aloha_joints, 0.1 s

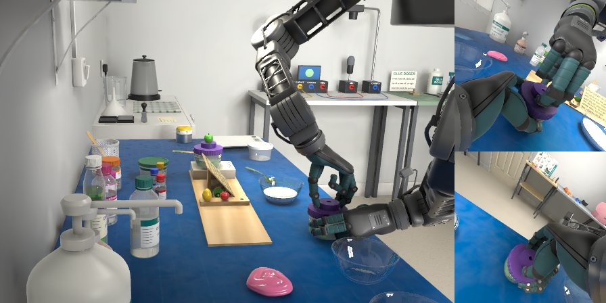R joints 50 22 -103 98 85 -79 -105, 211 -36 76, 1 -1 -100, -100 -5 -1, 37, tips 12 20 124, 24 70 125, 7 73 125, -10 43 56. L joints 24 17 -126 85 -55 -88 -165, 209 -31 25, 48 -75 -46, -84 -53 -1, 70, tips 15 -5 124, 24 -91 125, 7 -91 125, -10 -43 56. Torso joints 494. Base. Camera 584 889 433, -15 -96 -25, -99 14 3
[0.417, 0.290, -2.195, 1.484, -0.952, -1.539, -2.872, 0.73, 0.015, -0.005, 0.124, 0.024, -0.091, 0.125, 0.007, -0.091, 0.125, -0.010, -0.043, 0.056, 0.876, 0.380, -1.791, 1.706, 1.476, -1.371, -1.831, 0.39, 0.012, 0.020, 0.124, 0.024, 0.070, 0.125, 0.007, 0.073, 0.125, -0.010, 0.043, 0.056, 0.494, 0.000, 0.000, 0.000]

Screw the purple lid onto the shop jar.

[0.413, 0.286, -2.193, 1.477, -0.953, -1.546, -2.874, 0.58, 0.017, -0.044, 0.117, 0.023, -0.070, 0.124, 0.006, -0.072, 0.122, -0.010, -0.043, 0.056, 0.802, 0.510, -1.709, 1.778, 1.448, -1.190, -1.561, 0.23, 0.021, 0.054, 0.114, 0.021, 0.054, 0.121, 0.006, 0.056, 0.119, -0.010, 0.043, 0.056, 0.494, 0.000, 0.000, 0.000]
